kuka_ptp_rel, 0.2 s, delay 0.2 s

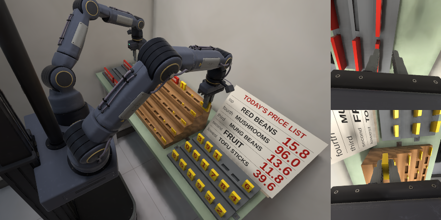R joints -9 40 -7 67 -17 75 -83, 578 -218 195, 0 -1 -100, -100 -2 0, 11. L joints 16 40 -3 66 -18 69 -101, 556 408 135, 0 0 -100, 100 1 0, 27. Torso joints 541. Base. Camera 26 -630 737, 45 59 -67, 83 -55 8

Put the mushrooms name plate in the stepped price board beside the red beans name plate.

R: PTP_REL {A1 -3.92, A2 3.99, A3 0.79, A4 -5.12, A5 0.19, A6 2.67, A7 4.14}
R: GRIP(0.0)
L: PTP_REL {A1 4.68, A2 2.14, A3 0.17, A4 -2.58, A5 0.61, A6 -1.02, A7 -4.58}
